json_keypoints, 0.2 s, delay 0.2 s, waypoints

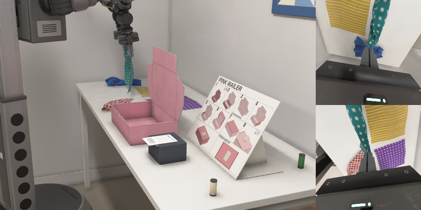R 586 -80 1031, 17 -4 -98, 89 -43 17, 2. L 670 90 1032, 13 -5 -99, -89 44 -14, 2. Base. Camera -785 -1880 1412, 63 72 -29, 75 -66 1
{"right": {"points": [565.2, -75.3, 1149.3, 576.1, -74.9, 1029.3, 595.3, -84.2, 1032.9]}, "left": {"points": [654.6, 95.1, 1151.0, 660.8, 94.4, 1030.7, 680.1, 84.9, 1033.7]}, "base": [0.0, 0.0, 0.000]}

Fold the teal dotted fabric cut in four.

{"right": {"points": [564.9, -75.2, 1147.5, 576.7, -75.2, 1027.6, 594.3, -83.9, 1031.0]}, "left": {"points": [654.6, 95.2, 1149.0, 661.6, 94.1, 1028.8, 679.4, 85.3, 1031.6]}, "base": [-0.1, 0.0, 0.000]}
